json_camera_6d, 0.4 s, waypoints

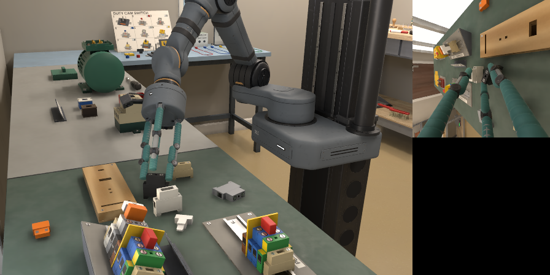R -108 70 877, -6 87 -50, -85 22 48, 47. Base. Camera 437, 1 -94 -35
{"arm": {"position": [-0.108, 0.070, 0.877], "rotation": [-0.526, -0.450, -0.722, -0.848, 0.218, 0.483], "gripper": 0.047}, "base": [0.000, 0.000, 0.000]}

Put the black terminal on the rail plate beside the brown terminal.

{"arm": {"position": [-0.102, 0.047, 0.864], "rotation": [-0.522, -0.449, -0.726, -0.852, 0.221, 0.475], "gripper": 0.034}, "base": [0.000, 0.000, 0.000]}
